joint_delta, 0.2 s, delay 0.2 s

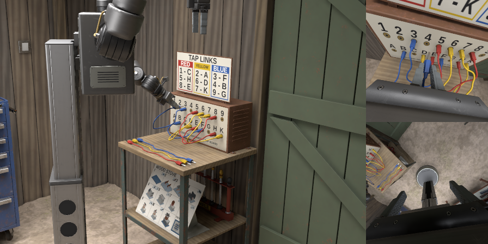R joints 161 9 -124 113 -40 57 -161, 378 -78 1444, 0 0 -100, 0 -100 0, 110. L joints 36 85 -94 119 23 -53 -85, 418 558 1018, 69 34 -64, 44 -90 1, 17. Torso joints 929. Base. Camera 1 -1576 1510, 20 94 -26, 98 -21 2

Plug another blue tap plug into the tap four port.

R502501500501500501500500 L569447464382418534588483 T499 B500500500
